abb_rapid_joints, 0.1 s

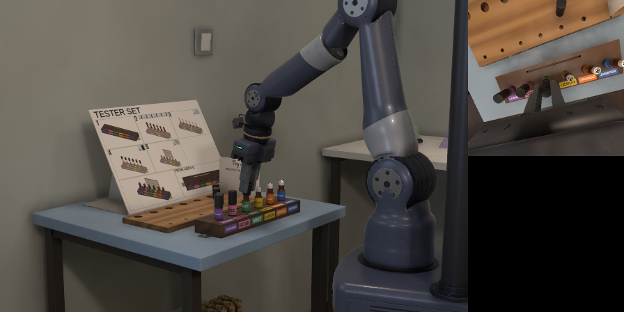R joints 20 19 103 1 46 -1, 439 -139 896, 19 -6 -98, -33 -94 0, 20. Torso joints 410. Base. Camera -87 1387 1240, 34 -93 -16, -94 -35 0
MoveAbsJ [20.4,18.9,103.3,0.6,46.1,-1.1], vmax, fine, tool0;
g_MoveTo 19.8;
Set_torso [409.5];
Set_base [0.0,0.0,0.0];

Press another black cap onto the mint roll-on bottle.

MoveAbsJ [20.3,20.4,101.9,0.5,47.9,-1.1], vmax, fine, tool0;
g_MoveTo 0.1;
Set_base [-0.1,-0.2,0.0];
